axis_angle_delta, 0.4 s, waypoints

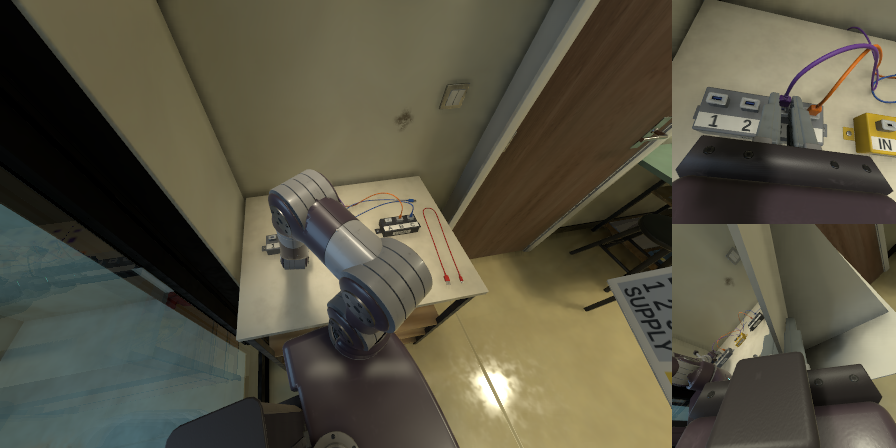R 467 -268 334, 43 88 -22, 72 -48 -49, 7. L 3 571 82, 14 80 -59, 99 -17 0, 14. Base. Head 70 52. Camera -33 67 742, 21 58 -79, 94 -34 0

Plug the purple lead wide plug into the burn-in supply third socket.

right position: 0.0 0.2 0.2; rotation: 0.69 -0.72 0.01 0.8; gripper: 0.0
left position: 0.0 0.0 0.3; rotation: 0.51 0.85 -0.13 0.5; gripper: 0.0
base: 0.0 0.0 0.0
head: -0.1 0.0
